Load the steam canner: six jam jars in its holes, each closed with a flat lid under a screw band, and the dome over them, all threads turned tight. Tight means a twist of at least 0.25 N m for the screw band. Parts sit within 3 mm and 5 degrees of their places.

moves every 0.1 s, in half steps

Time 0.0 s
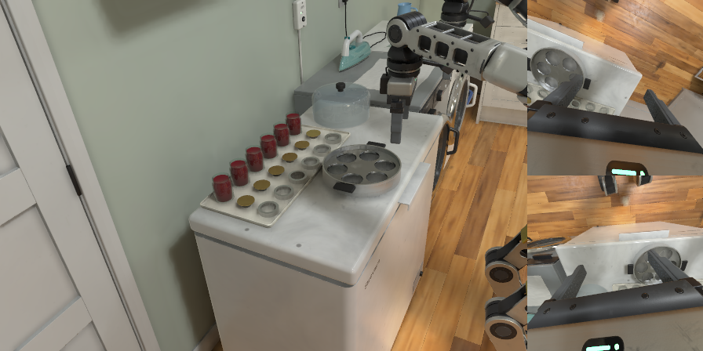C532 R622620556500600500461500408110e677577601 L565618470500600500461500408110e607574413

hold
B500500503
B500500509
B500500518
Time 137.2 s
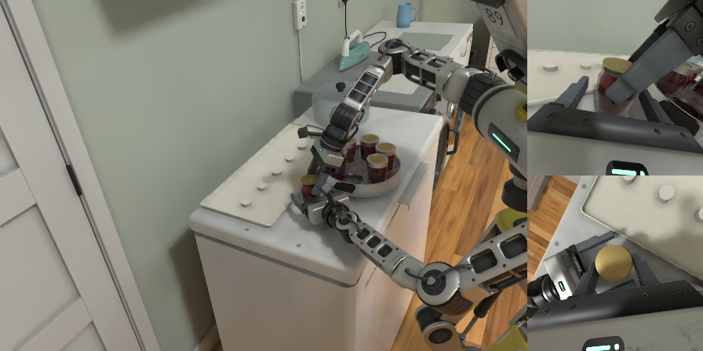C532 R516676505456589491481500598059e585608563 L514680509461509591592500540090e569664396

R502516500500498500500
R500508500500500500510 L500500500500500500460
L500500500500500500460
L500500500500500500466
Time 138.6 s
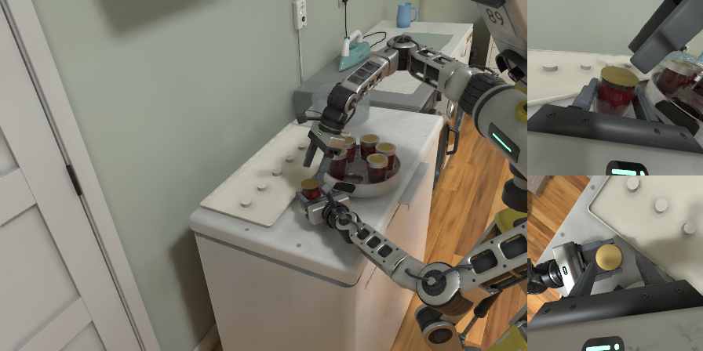C532 R518664511461591485464500593069e591606566 L514680509461509592592500539059e570664396

R532458593507446486504
R539472612509438485500
R542482624511432487500
R543492631514430488500
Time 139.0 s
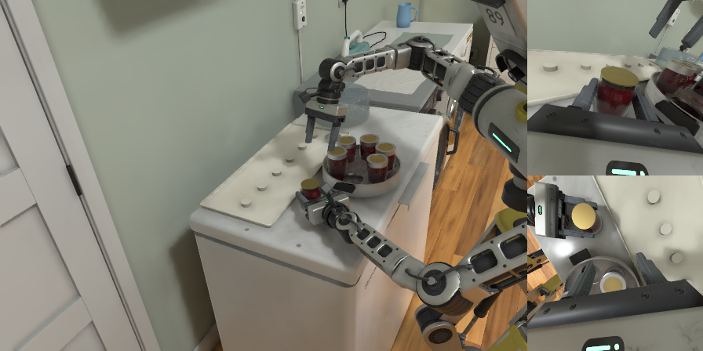C532 R527658536479595477425500566073e605610572 L514680509461509591592500540059e569664396

R543500636514430488500
R543510638516432490500
R541518638519432493500
R539526639519430495500
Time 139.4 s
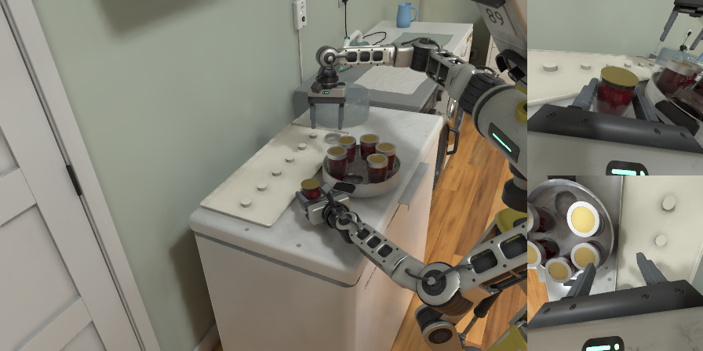C532 R536660565495598482402499520073e610613573 L514680509461509591592500540059e569664396

R539534637520430497500
R537548631520432499500
R533564624521434501500
R524574595519440503500
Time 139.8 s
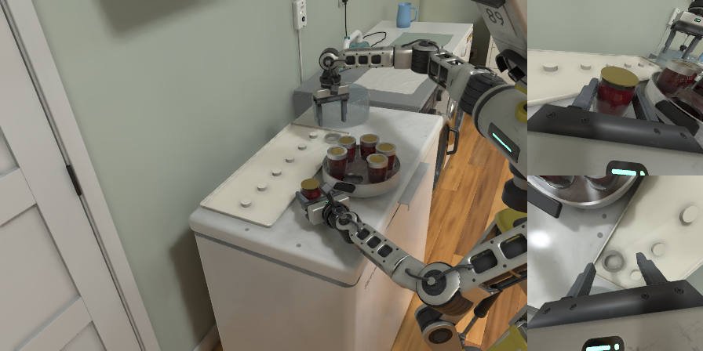C532 R543672592501600494404499470073e611614573 L514680509461509591592500540059e569664396

R515578560516450504500
R506564532511468501500
R503542512
R499520502
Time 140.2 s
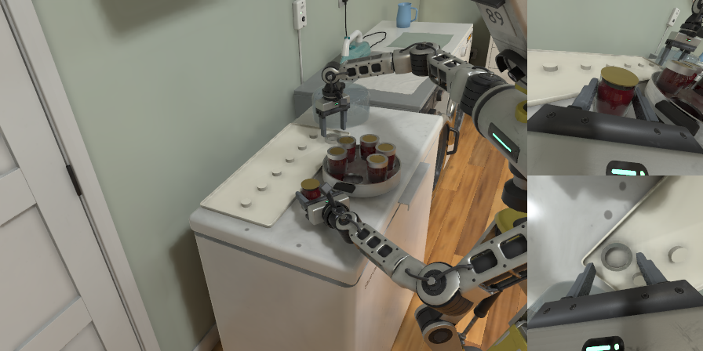C532 R545683598501600500412500452073e611616573 L514680509461509592592500539059e569664396

hold
hold
R498520499
R495536497
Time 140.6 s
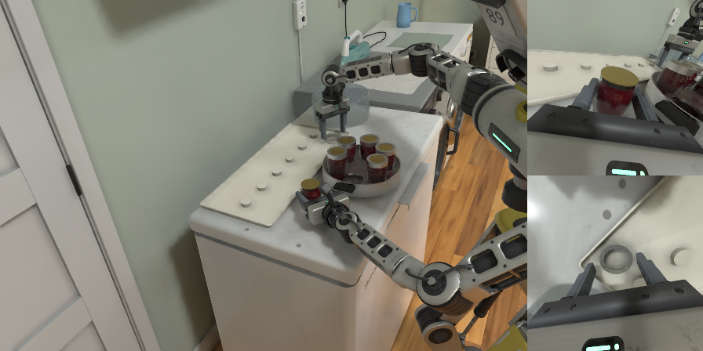C532 R544687598500600500412500453073e610616573 L514680509461509591592500540059e569664396

R498530499
R500512500500500502475
hold
hold
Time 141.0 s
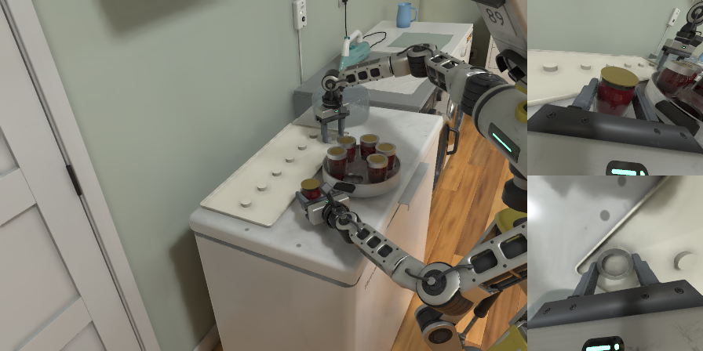C532 R544689598500600500412500453059e609616573 L514680509461509591592500540059e569664396

hold
R500496500500498500500
R500476500500496500500
R499454496500492500500
R492434477500478500500
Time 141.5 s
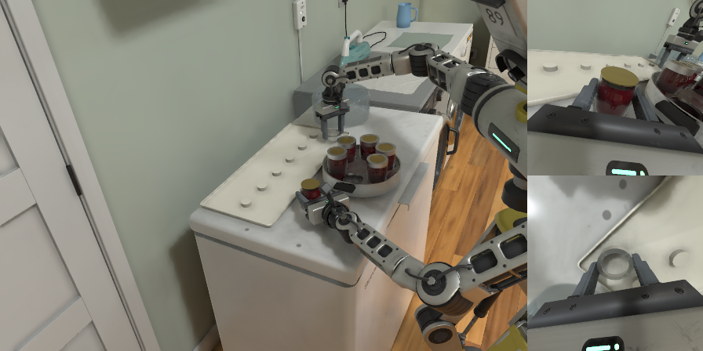C532 R544684598500600500414500450059e611616573 L514680509461509592592500539059e569664396

R483424451500464498500
R476428421500454498500
R470438398500448500500
R465452385500448500500
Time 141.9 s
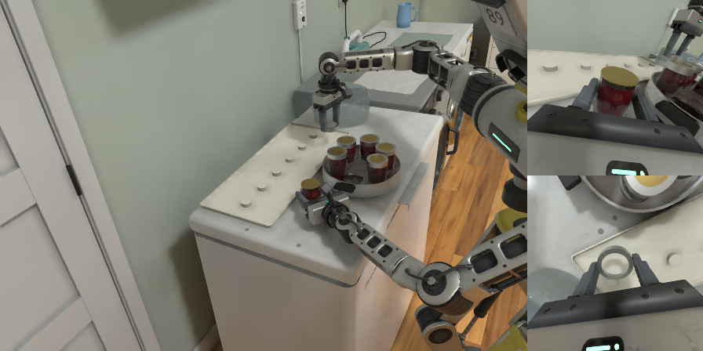C532 R539669582500600501435500424059e611614573 L514680509461509592592500540059e570664396

R463466379500448498500
R463476377500446498500
R462482375498446500500e447482485
R462488375498448500500e439478480
